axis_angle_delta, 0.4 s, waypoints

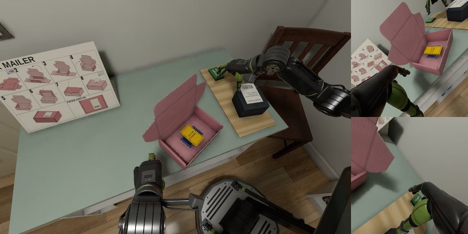R 521 -282 925, 4 -4 -100, 100 2 4, 96, tips 15 -9 124, 24 102 126, 6 103 125, -10 41 66, -21 39 59. L 440 217 935, 0 0 -100, -81 58 0, 96, tips 15 13 123, 24 -104 125, 6 -106 126, -10 -40 66, -22 -39 60. Base. Camera 344 233 1471, 35 -35 -87, -71 -71 0

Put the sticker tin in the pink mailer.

right position: 11.5 -10.8 -0.3; rotation: 0.10 0.06 -0.99 23.9; gripper: 9.6; thumb: 0.1 -0.2 -0.1; index: 0.0 0.4 -0.2; middle: 0.0 0.3 0.0; ring: 0.0 0.0 0.0; little: 0.1 0.0 0.0
left position: 0.0 0.0 0.0; thumb: 0.0 0.0 0.0; index: 0.0 -0.2 0.0; middle: 0.0 0.0 0.0; ring: 0.0 0.0 0.0; little: 0.0 0.0 0.0
base: 0.0 0.0 0.0
